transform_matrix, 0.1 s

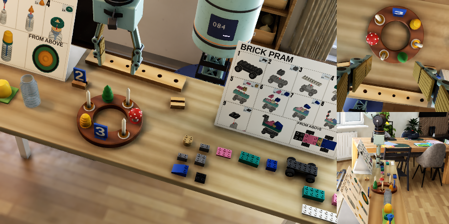R 789 -257 223, 0 0 -100, 0 -100 0, 93. Camera 1690 69 1123, -64 -10 -76, -27 96 10
matrix: 1.000 -0.002 0.004 0.789 -0.002 -1.000 -0.002 -0.257 0.004 0.002 -1.000 0.223; gripper: 0.093

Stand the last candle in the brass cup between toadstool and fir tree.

matrix: 1.000 -0.002 -0.003 0.789 -0.002 -1.000 0.003 -0.260 -0.003 -0.003 -1.000 0.224; gripper: 0.133
